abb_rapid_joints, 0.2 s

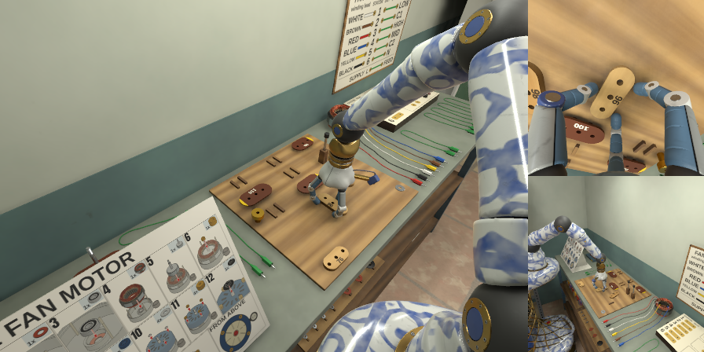R joints 67 54 27 99 -36 36 -97, 385 -354 23, 1 1 -100, 22 97 1, 58, tips 0 -37 146, 32 19 146, -32 19 146. Torso joints 585. Base. Camera 201 234 632, 44 -62 -65, -81 -58 0
MoveAbsJ [67.4,53.9,26.5,98.5,-36.3,36.5,-97.4], vmax, fine, tool0;
g_MoveTo 58.1;
Set_thumb [0.0,-37.4,145.9];
Set_index [31.9,18.5,145.9];
Set_middle [-31.8,18.7,146.1];
Set_torso [584.9];
Set_base [0.0,0.0,0.0];

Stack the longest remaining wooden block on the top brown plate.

MoveAbsJ [67.4,53.9,26.5,98.6,-36.3,36.3,-97.4], vmax, fine, tool0;
g_MoveTo 54.7;
Set_thumb [0.0,-33.6,147.0];
Set_index [29.1,16.6,146.9];
Set_middle [-29.2,17.0,147.1];
